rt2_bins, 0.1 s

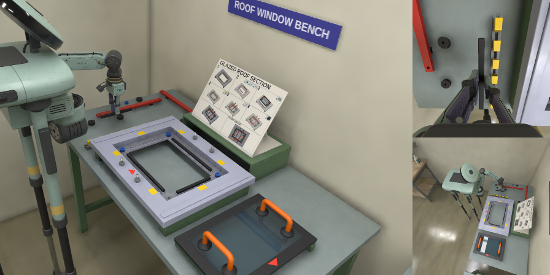R 512 179 133, 0 1 -100, 0 -100 -1, 10. Base. Camera -146 -1204 953, 57 63 -53, 78 -62 8

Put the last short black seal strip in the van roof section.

0 130 110 132 128 128 128 243 128 128 128
